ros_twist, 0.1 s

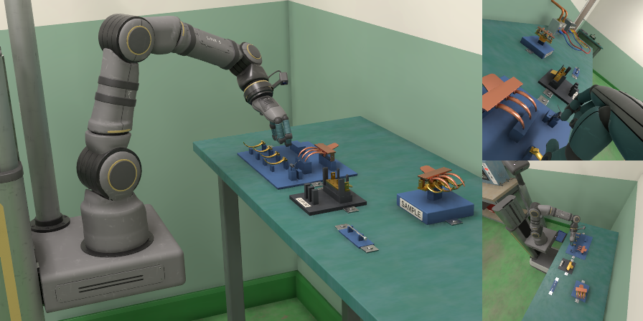R 442 9 865, 18 -11 -98, -5 -99 10, 20, tips 13 13 92, 15 53 92, 5 36 62. Base. Camera -163 -1524 1399, 30 90 -32, 94 -33 -5

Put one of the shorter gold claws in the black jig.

twist: {linear: {x: -0.026, y: 0.122, z: -0.076}, angular: {x: -0.10, y: -0.01, z: -0.05}}
gripper: {position: 0.010}
thumb: {thumb_x: 0.004, thumb_y: 0.037, thumb_z: 0.004}
index: {index_x: 0.000, index_y: 0.000, index_z: 0.000}
middle: {middle_x: 0.000, middle_y: 0.000, middle_z: 0.000}
cmd_vel: {linear: {x: 0.000, y: 0.000}, angular: {z: 0.00}}
